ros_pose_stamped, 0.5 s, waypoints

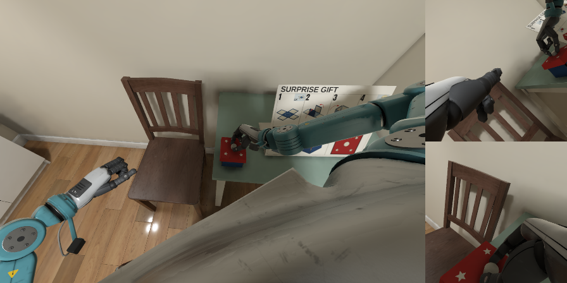R 356 -262 102, 15 45 -88, 96 -30 1, 8, tips 15 30 124, 15 62 125, 7 45 63. L 394 127 155, 28 -41 -86, -50 71 -50, 0, tips 64 -96 80, 22 -62 93, 5 -63 98. Base. Camera 111 -33 626, 48 -26 -84, -48 -88 0
right_pose: {position: {x: 0.3557, y: -0.2616, z: 0.1021}, orientation: {x: -0.780, y: -0.577, z: -0.198, w: 0.140}}
right_gripper: {position: 0.0080}
right_thumb: {thumb_x: 0.0154, thumb_y: 0.0301, thumb_z: 0.1243}
right_index: {index_x: 0.0155, index_y: 0.0615, index_z: 0.1252}
right_middle: {middle_x: 0.0066, middle_y: 0.0447, middle_z: 0.0629}
left_pose: {position: {x: 0.3935, y: 0.1269, z: 0.1549}, orientation: {x: -0.290, y: 0.921, z: -0.249, w: 0.076}}
left_gripper: {position: 0.0000}
left_thumb: {thumb_x: 0.0644, thumb_y: -0.0956, thumb_z: 0.0798}
left_index: {index_x: 0.0224, index_y: -0.0621, index_z: 0.0925}
left_middle: {middle_x: 0.0049, middle_y: -0.0632, middle_z: 0.0976}
base: {forward: 0.0000, left: 0.0000, turn_left: 0.000}

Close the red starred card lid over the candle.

right_pose: {position: {x: 0.3556, y: -0.2617, z: 0.1023}, orientation: {x: -0.780, y: -0.577, z: -0.198, w: 0.140}}
right_gripper: {position: 0.0223}
right_thumb: {thumb_x: 0.0152, thumb_y: 0.0191, thumb_z: 0.1243}
right_index: {index_x: 0.0156, index_y: 0.0735, index_z: 0.1252}
right_middle: {middle_x: 0.0066, middle_y: 0.0437, middle_z: 0.0669}
left_thumb: {thumb_x: 0.0647, thumb_y: -0.0953, thumb_z: 0.0800}
left_index: {index_x: 0.0224, index_y: -0.0625, index_z: 0.0922}
left_middle: {middle_x: 0.0049, middle_y: -0.0632, middle_z: 0.0982}
base: {forward: -0.0001, left: -0.0002, turn_left: -0.001}
